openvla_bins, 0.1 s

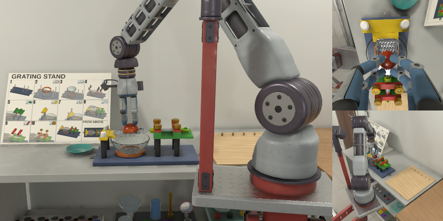R -126 33 1224, 4 97 22, -5 -22 97, 9, tips 18 -12 146, 18 12 146, -18 13 146, -18 -12 146. Base. Camera 1281, 0 -97 -22

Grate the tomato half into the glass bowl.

128 128 128 128 128 128 0 128 127 129 128 130 130 128 130 129 128 125 129 128 128 128
